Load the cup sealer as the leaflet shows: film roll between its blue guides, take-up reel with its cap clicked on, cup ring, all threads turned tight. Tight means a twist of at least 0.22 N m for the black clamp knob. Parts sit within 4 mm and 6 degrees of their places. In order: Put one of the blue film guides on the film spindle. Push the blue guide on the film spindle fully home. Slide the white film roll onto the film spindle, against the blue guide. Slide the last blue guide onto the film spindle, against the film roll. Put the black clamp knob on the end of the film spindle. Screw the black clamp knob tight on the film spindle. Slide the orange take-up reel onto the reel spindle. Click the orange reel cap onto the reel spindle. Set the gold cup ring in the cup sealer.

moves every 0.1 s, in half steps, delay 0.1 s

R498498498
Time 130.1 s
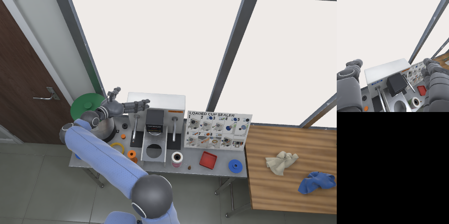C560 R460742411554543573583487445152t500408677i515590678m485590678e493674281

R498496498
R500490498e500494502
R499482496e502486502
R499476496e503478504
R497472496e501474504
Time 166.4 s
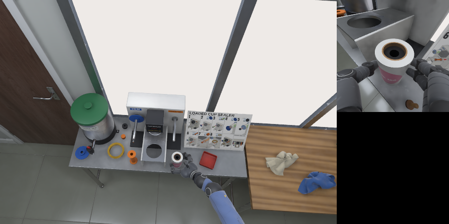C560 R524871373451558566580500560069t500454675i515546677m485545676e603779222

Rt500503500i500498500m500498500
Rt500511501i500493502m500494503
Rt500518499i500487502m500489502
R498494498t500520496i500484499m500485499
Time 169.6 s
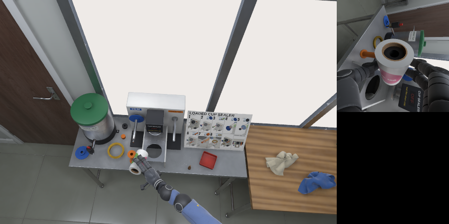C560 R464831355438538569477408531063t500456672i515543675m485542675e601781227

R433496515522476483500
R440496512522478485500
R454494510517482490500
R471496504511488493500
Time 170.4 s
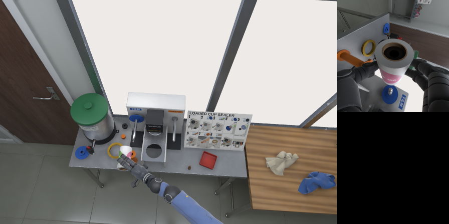C560 R445831359429533562459409502063t500456672i515543675m485542675e592789238

R508492501
R520488505
R531482508502502500500
R537480511
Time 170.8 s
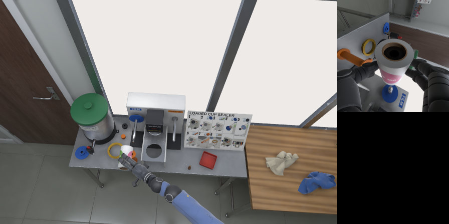C560 R448830360429533562459409502063t500456672i515543675m485542675e593788238

R534482515
R527484522502502498500
R513490526
R504494527
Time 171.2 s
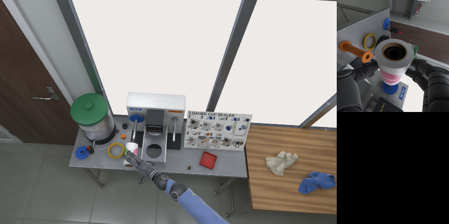C560 R455827364430533563459409502063t500456672i515543675m485542675e596784237

R499496526e496496518
R501494524
R501494524
R501496524
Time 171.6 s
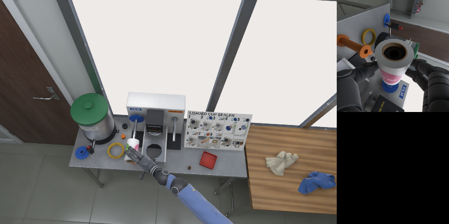C560 R456826370430533563459409502063t500456672i515543675m485542675e595783240

R500496530
R501496538
R500494548
R502496559500500500500
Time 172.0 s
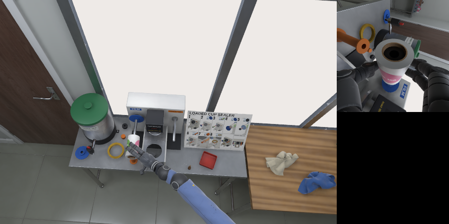C560 R456826377430533563459409502063t500456672i515543675m485542675e593784245

R503494567
R503494571e475498547
R503494571e475496549
R503494569e474500547
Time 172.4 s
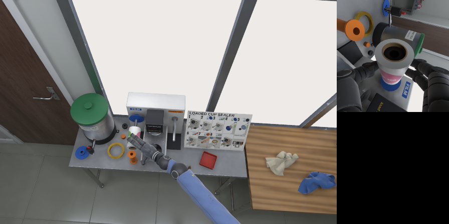C560 R457827391429533563459409502063t500456672i515543675m485542675e587785253

R502494559e477502539
R502494547e480500532
R502494529e487498520
R500494514
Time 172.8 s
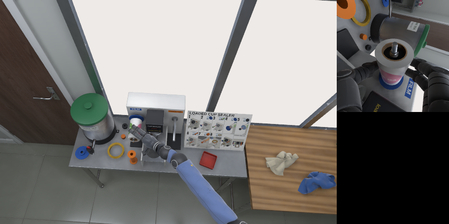C560 R458827405429533563459409502063t500456672i515543675m485542674e582785262

R499494506
hold
hold
R498496498t500515497i500489498m500490498
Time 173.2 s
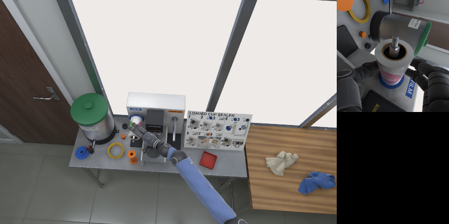C560 R458827407430533563459409502063t500456672i515543675m485541674e581785263

Rt500505499i500496499m500497499
Rt500499501i500501501m500501501
Rt500498504i500502503m500502504
R505492491t500498504i500504503m500503504
R513490480t500497503i500504502m500504503
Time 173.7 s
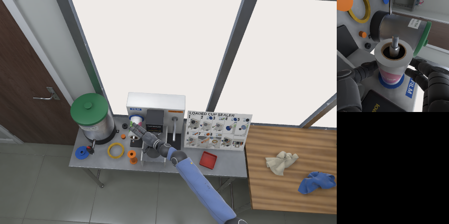C560 R458826407430533563459409502068t500453674i515544676m485543676e581785263

R523486465t500493501i500507501m500508501
R531482452i500506500m500508500
R534478442
R527476433500502500500
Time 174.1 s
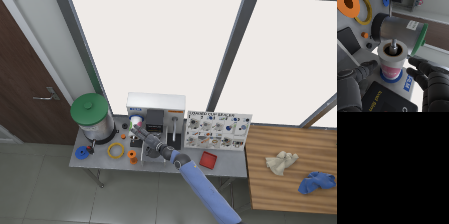C560 R463824401430533563459409502081t500447677i515551679m485550679e587783257

R512472423500504498500i500502500
R498472413e541474447
R492470410m500501500
R493472414500498502500
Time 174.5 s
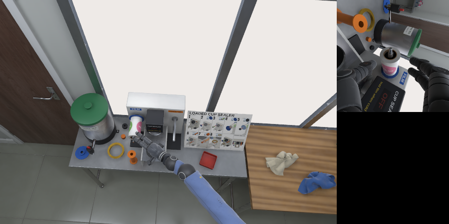C560 R467818385432533565458409503085t500445677i515553678m485553678e596778246

R497478433500496502500
R500486454500494502500
R499492478
hold
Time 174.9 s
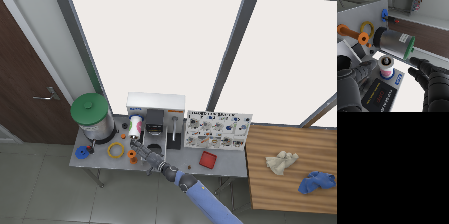C560 R467814370430533563459409502085t500445677i515553678m485553678e602773237

hold
hold
B500501500
B500506500
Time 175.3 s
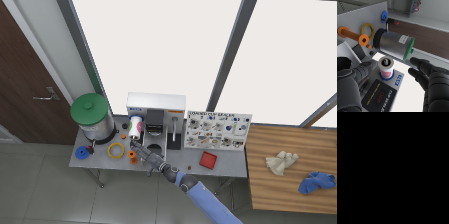C560 R467814370430533563459409502085t500445677i515553678m485553678e603773237

B500516500
B499529501
B499540501
B500549501
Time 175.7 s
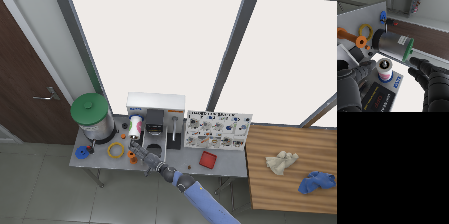C560 R461814370429533563460409502085t500445677i515553678m485553678e596773238

B500557501
B499563501
B499565501
B499567501
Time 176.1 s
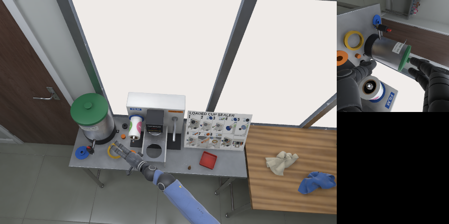C560 R436814372429533562459409502085t500445677i515553678m485553678e572773239

B500566501
B500562501
B499556501
B499548501
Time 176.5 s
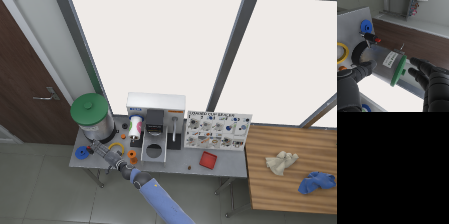C560 R408814373429533562459409502085t500445677i515553678m485553678e545773241

B500538501
B500526500
B500514500
hold
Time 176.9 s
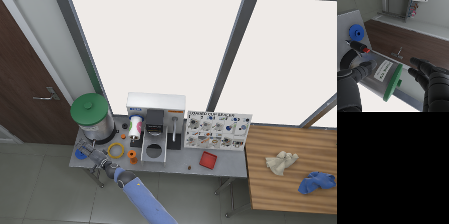C560 R391814374429533562459409502085t500445677i515553678m485553678e528773241

hold
hold
hold
hold
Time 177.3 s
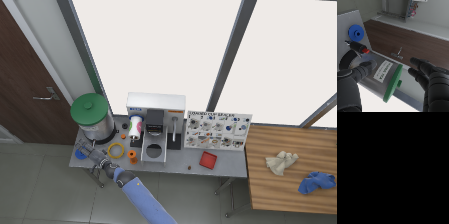C560 R391814374429533562459409502085t500445677i515553678m485553678e527773242

R494502501494498499500t500508498i500492498m500492498
R495508503486498498500t500512492i500488493m500488492
R495518505476498497500t500512490i500488490m500488490
R489524506469496493500t500511487i500487484m500487484
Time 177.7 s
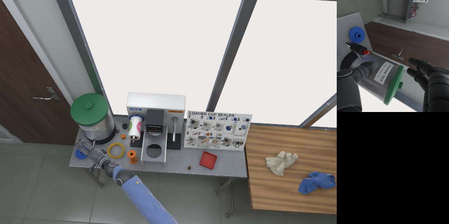C560 R390815374429536560459409505072t500452674i515547676m485546676e526773244

R481528505463498493500t500509492i500499499m500499500
R477530507461500490500t500506500i500497502m500497502
R471534504461504488500t500498501i500497495m500498495
R469536504462506486500t500498499i500497493m500497493
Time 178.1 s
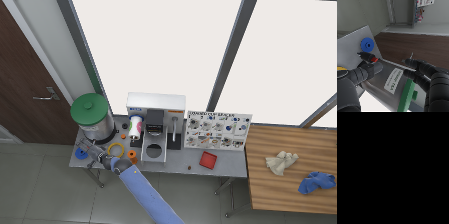C560 R387822376430553548455415527052t500464663i515539669m485539669e522772255

R464538501464508485500t500499495i500499493m500499493
R463540503464510483500t500502494i500500497m500500497
R461544505466512481500t500502497i500501500m500501500e441498587
R461544506469514479500t500503502i500496499m500496499
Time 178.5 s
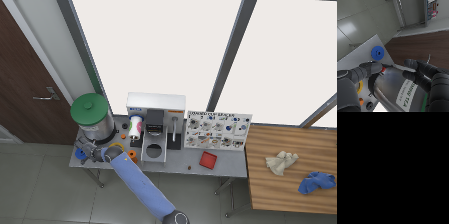C560 R380832376438570535450430551048t500464660i515535661m485534661e512773271

R460546510469514477500t500499502i500499500m500499500
R460548512471514476500t500500501i500499499
R462550515473516474500t500500498
R463552517476516472500
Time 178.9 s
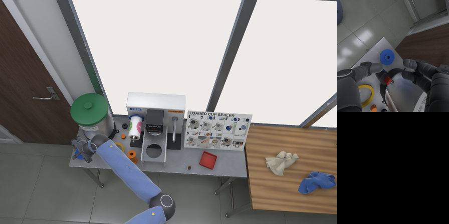C560 R373843379453585523447451570046t500465661i515533660m485533660e497773290

R463554521476516470500e396480594
R462556523478516469500e391454602
R465556529480514467500e384436603
R471556532482514467500e375432597
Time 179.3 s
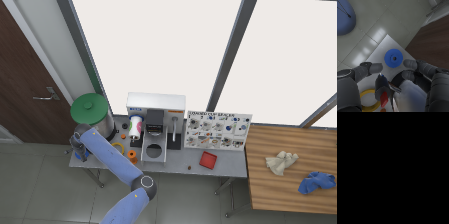C560 R366856383473596511449476582045t500465659i515533660m485533660e476769309

R475556531486514468500e370436587
R480554527488510470500e377446567
R485542518493506481500e407464545
R493526509497504490500e444484522
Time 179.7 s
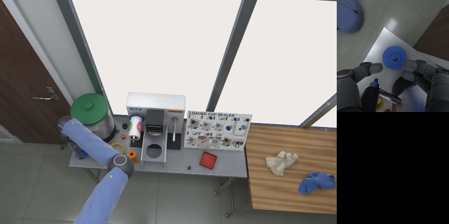C560 R361869390495600501454497588045t500465659i515533660m485533660e450756327

R500510502e475496508
R500502498
hold
hold
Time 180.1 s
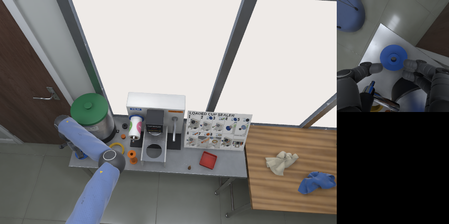C560 R361873391500600500455500589045t500465659i515533660m485533660e443753330

hold
hold
R496498497
hold
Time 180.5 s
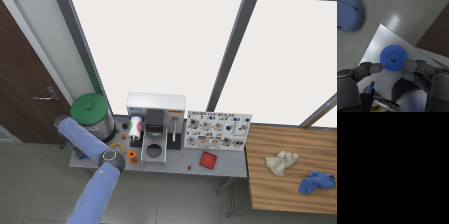C560 R360873391500600500455500589045t500465659i515533660m485533660e443753330

hold
hold
Re493492505
Re488474512
Re486462516
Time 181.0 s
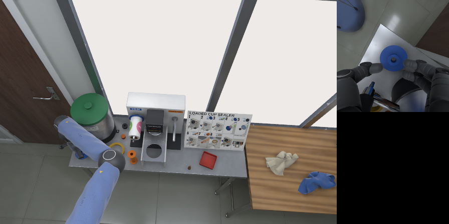C560 R360873391500600500455500589045t500465659i515533660m485533660e443753330

Re483450520
R498498498e482438524
Re480434525
hold
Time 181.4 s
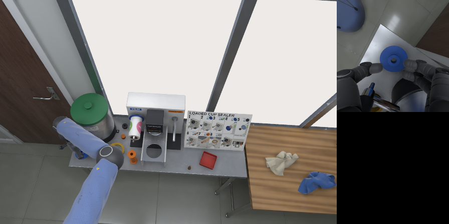C560 R360874391500600500455500589045t500465659i515533660m485533660e442747332

hold
hold
hold
R498498500
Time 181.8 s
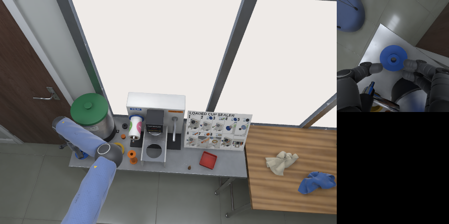C560 R361873391500600500455500589045t500465659i515533660m485533660e441743333

R496506499
R496518497
R496534497
R498544500
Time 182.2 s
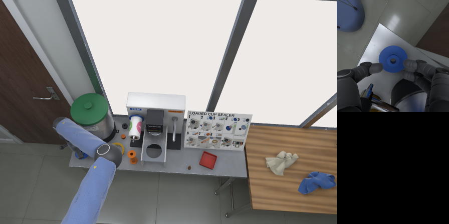C560 R360876391500600500455500589045t500465659i515533660m485533660e440744333

R500544498
R498534498
R498524498
R498514498
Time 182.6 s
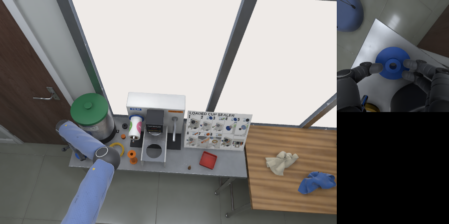C560 R360885391500600500455500589045t500465659i515533660m485533660e438750332

hold
R498498498
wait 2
Rt500503500i500495500m500495500
hold
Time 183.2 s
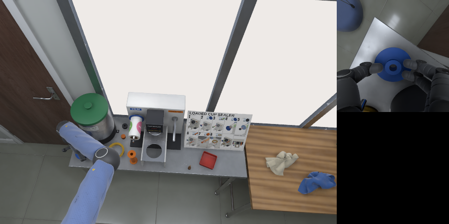C560 R360887391500600500455500589045t500465659i515533660m485533660e437751332

Rt500504500i500495500m500495500
Rt500505500i500495500m500495500
Rt500505500i500495500m500495500
Ri500495500m500495500
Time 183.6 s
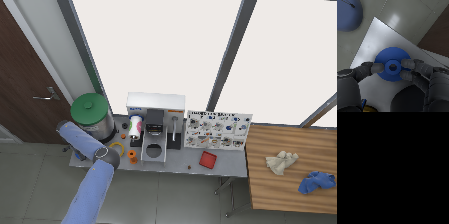C560 R360887391500600500455500589035t500469659i515528660m485528660e437751332

Rt500503500i500499500m500495500
Rt500498500i500501500m500495500
Rt500501498i500498499m500499499
Rt500504497i500495498m500497498
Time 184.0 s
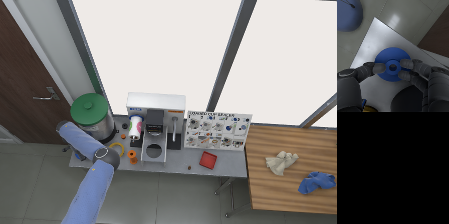C560 R360887391500600500455500589030t500472659i515525660m485523661e437751332

Rt500506497
Rt500504499
R498492498t500505498m500497498
R498486498t500506498i500495498m500496498
R495472489502502502500e514486502
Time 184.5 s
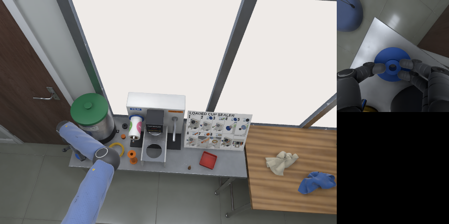C560 R360887391500600500455500589028t500472658i515524660m485523660e437751332

R491456477507502507500t500507498i500493498m500494498e545478496
R488440458512502512500
R487430437518504519500
R488424428523506523500t500508497i500492497m500493497
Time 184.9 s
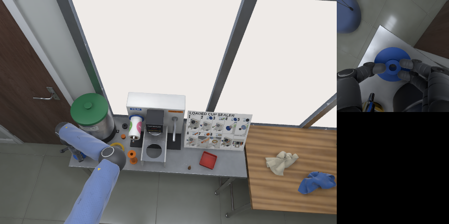C560 R359878387495600505456493590028t500473659i515524660m485522660e447747331

R496422427527506526500t500510496m500492497
R508420432529506526500i500491496m500492496e632494436
R523422439529506524500e632490428
R541424451529506522500e633492416
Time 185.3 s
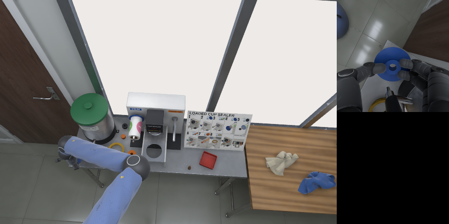C560 R358862373479595525464469588028t500473659i515524660m485522660e475745320

R562430464532506519500e633494404
R578436477532506515500e630496393
R589442486531508512500e619496388
R597450498529508510500e610494384
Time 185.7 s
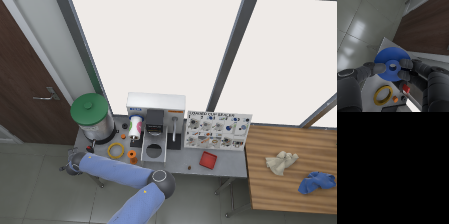C560 R370847365469583546473446580028t500473659i515524660m485522660e501742302

R602460507527508506500e599494385
R604466511526508504500e585498387
R605470515526508502500e576496390
R607476515528510502500e566498394
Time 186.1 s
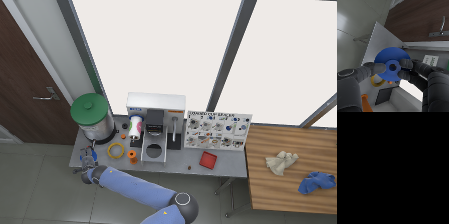C560 R392837366469571563481430569028t500473659i515524660m485522660e521741279

R607478517528510500500
R607482515528512500500
R607482517528512500500
R605486513530514500500e528506429
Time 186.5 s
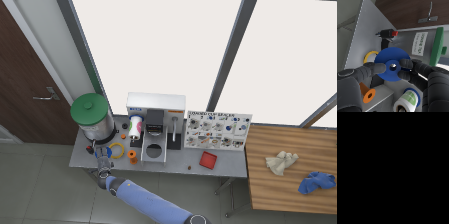C560 R415832371474558577486419556028t500473659i515524660m485522660e533740259

R607488513533516499500e521510440
R604490511535518499500e511524451
R598490506534518501500e505528462
R591492503536520501500e497538477
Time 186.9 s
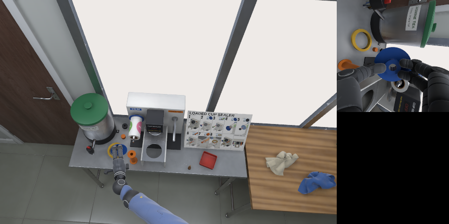C560 R437829374483540590491408539028t500473659i515524660m485522660e538742246

R581494499536520501500e487550492
R571496498536522503500
R563496495536522503500
R547498495530518502500
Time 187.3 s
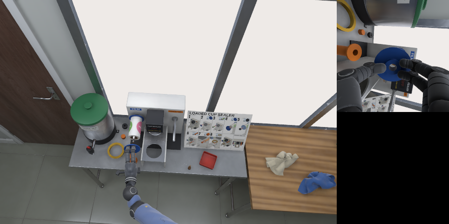C560 R456827375496517598497401517028t500473659i515524660m485522660e537750242

R533500495522514501500
R519498497514510500500
hold
hold
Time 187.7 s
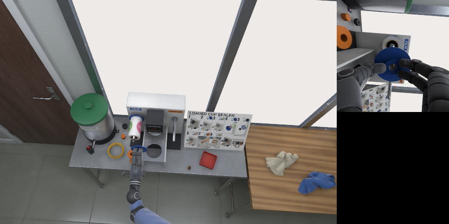C560 R465826374505501600500400501028t500473659i515524660m485522660e533759243

hold
R496498497502500500500
R496498499
R488498502
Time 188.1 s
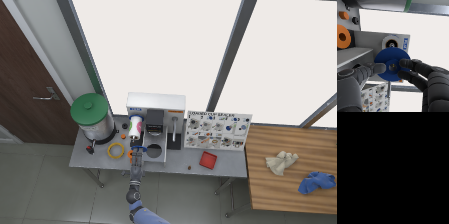C560 R465826374506500600500400500028t500473659i515524660m485522660e533760243

R479500509
R465502515e484514526
R457502520e479518533
R458502524500502500500
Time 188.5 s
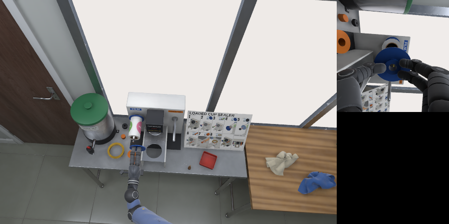C560 R461827376506500600500400500028t500473659i515524660m485522660e531762246

R468502526t500508497m500493497
R482498526t500506497i500493496m500494497
R492496525
R499496524
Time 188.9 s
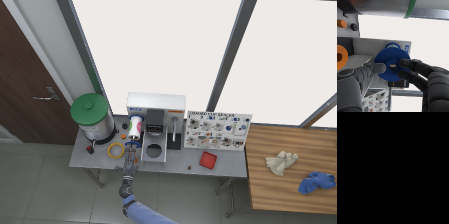C560 R455828382507500600500400500028t500472659i515524660m485522660e527766252

R499496524t500507498i500493497
R499496522
R499496520
R499496520e498492514
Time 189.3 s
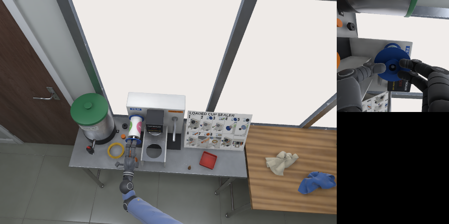C560 R455828388507500600500400500028t500472659i515524660m485522660e525766254

R499496520
R498496516
R499498510
hold
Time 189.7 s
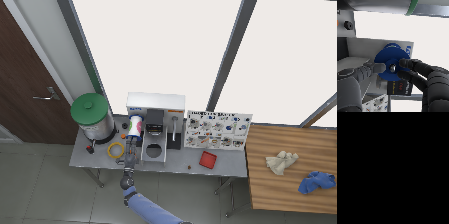C560 R455828392507500600500400500028t500472659i515524660m485522660e524766257

Rt500507497
hold
hold
R498496500500500498500t500503499i500496499m500497499
Rt500500501i500499500m500499500
